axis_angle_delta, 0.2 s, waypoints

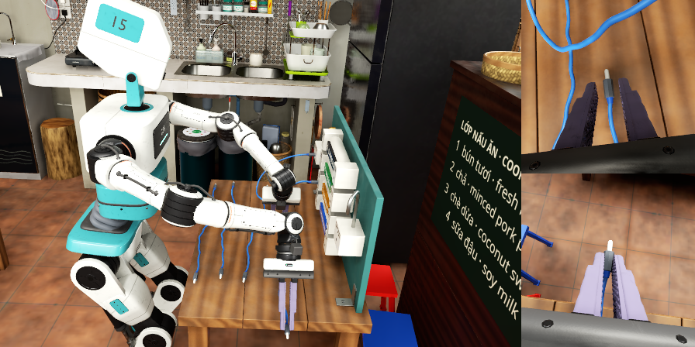R 564 -467 37, 3 -57 -82, -100 -4 0, 11. L 540 88 36, -1 57 -82, 100 2 0, 28. Base. Camera 493 -1317 885, -2 90 -44, 100 4 4

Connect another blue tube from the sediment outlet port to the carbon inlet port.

right position: 0.0 0.0 0.0; rotation: 0.93 -0.10 0.35 0.1; gripper: 0.0
left position: 0.0 0.3 -1.4; rotation: -0.52 0.85 -0.07 0.5
base: 0.0 0.0 0.0
